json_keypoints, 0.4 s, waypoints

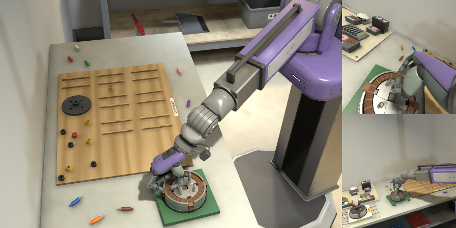R 694 262 908, 7 27 -96, 96 -27 0, 2, tips 17 31 105, 18 63 105, 7 33 70, -8 29 64, -17 31 56. Base. Camera 997 916 1847, -32 -67 -67, -90 43 0
{"arm": {"points": [685.4, 229.6, 1023.7, 683.3, 264.5, 908.4, 704.2, 258.8, 908.3], "thumb": [17.3, 31.0, 104.6], "index": [18.4, 62.7, 104.6], "middle": [6.9, 32.6, 69.7], "ring": [-7.6, 28.5, 64.5], "little": [-16.5, 30.9, 56.4]}, "base": [0.0, 0.0, 0.000]}

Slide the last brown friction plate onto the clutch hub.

{"arm": {"points": [685.4, 229.6, 1023.8, 682.6, 264.7, 908.5, 704.9, 258.6, 908.4], "thumb": [17.2, 30.4, 104.1], "index": [18.4, 63.7, 104.6], "middle": [6.9, 32.8, 69.5], "ring": [-8.1, 28.5, 65.0], "little": [-16.3, 30.9, 58.0]}, "base": [0.0, -0.1, 0.000]}
